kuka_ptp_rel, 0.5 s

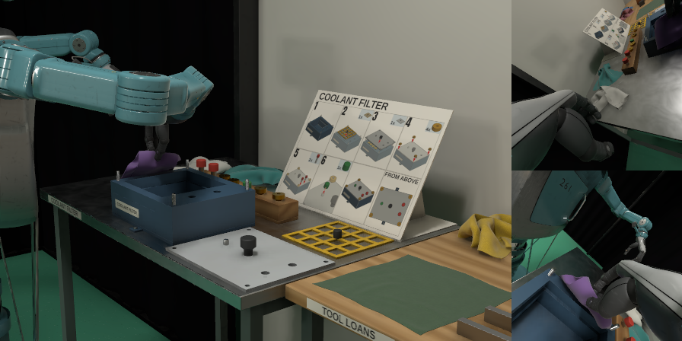R joints 82 72 -79 116 121 -58 -58, 398 -210 136, 0 17 -99, 1 99 17, 0, tips 18 42 123, 21 58 125, 5 57 125. L joints 94 58 -82 108 83 -58 11, 529 208 172, 0 0 -100, -76 65 0, 47, tips 15 -16 124, 21 -78 125, 4 -79 126. Torso joints 277. Base. Camera -447 -1663 511, 60 76 -24, 79 -62 0

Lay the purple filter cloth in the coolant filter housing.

R: PTP_REL {A1 -4.30, A2 4.08, A3 0.53, A4 -4.85, A5 3.80, A6 -2.34, A7 -10.86}
R: GRIP(0.0)
L: GRIP(47.4)
